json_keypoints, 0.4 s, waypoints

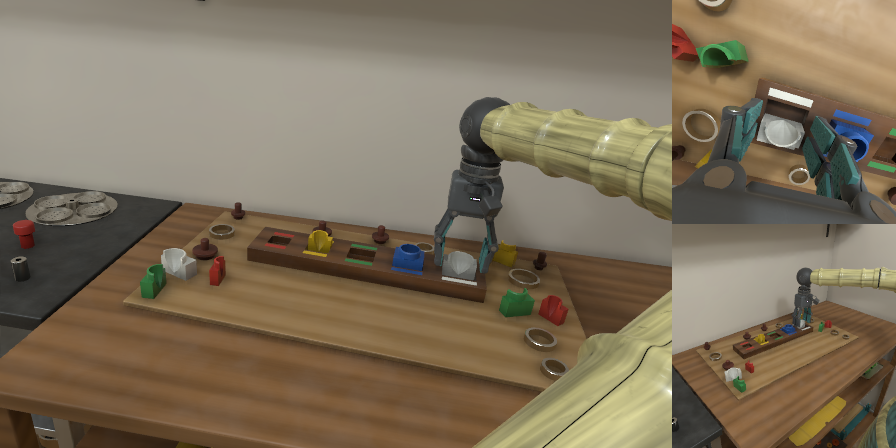R 795 -429 71, 0 0 -100, 4 100 0, 65. Base. Camera 14 -314 461, 90 13 -42, 18 -98 7
{"arm": {"points": [795.0, -428.5, 190.7, 792.8, -471.4, 70.9, 796.5, -386.4, 70.6]}, "base": [0.0, 0.0, 0.000]}

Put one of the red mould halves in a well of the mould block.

{"arm": {"points": [780.5, -461.7, 220.7, 773.7, -497.6, 100.8, 786.9, -426.4, 100.6]}, "base": [0.6, 0.0, -0.001]}
